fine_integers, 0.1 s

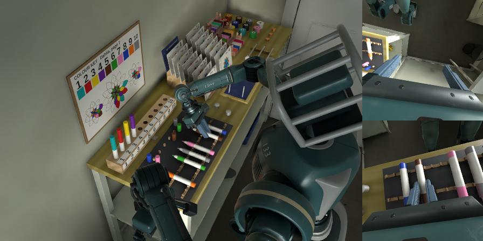R 404 -226 19, -56 0 -83, -1 100 0, 16. L 295 343 259, 0 0 -100, 0 100 0, 110. Base. Camera 61 661 1022, 33 -63 -70, -88 -47 0
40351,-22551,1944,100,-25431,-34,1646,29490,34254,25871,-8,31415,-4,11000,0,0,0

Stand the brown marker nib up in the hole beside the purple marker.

40532,-22282,3019,126,-26577,-98,0,29493,34248,25887,-4,31416,-2,11000,-13,-21,-1
